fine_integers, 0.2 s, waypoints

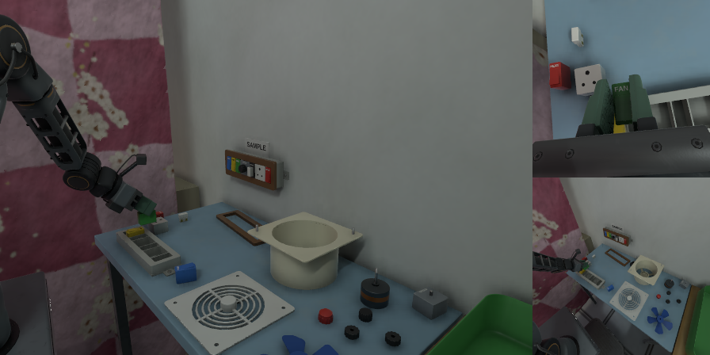R 430 330 907, 76 6 -65, 9 -100 0, 20. Base. Camera 207 -607 1242, 52 81 -27, 84 -55 -1
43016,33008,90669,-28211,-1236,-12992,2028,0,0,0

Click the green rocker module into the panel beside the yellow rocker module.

40537,32464,89843,-28113,-1576,-12973,28,-2,0,2
